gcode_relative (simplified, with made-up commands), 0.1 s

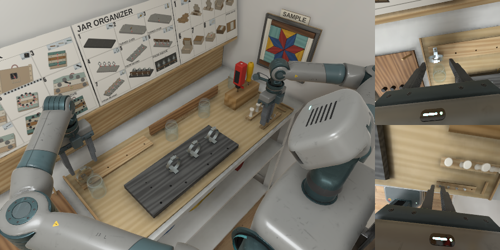R 425 -476 58, 0 3 -100, -2 -100 -3, 20. L 718 240 116, -1 -1 -100, 0 -100 1, 77. Base. Camera 13 413 887, 52 -51 -68, -70 -71 0

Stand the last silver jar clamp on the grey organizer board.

G4 P0
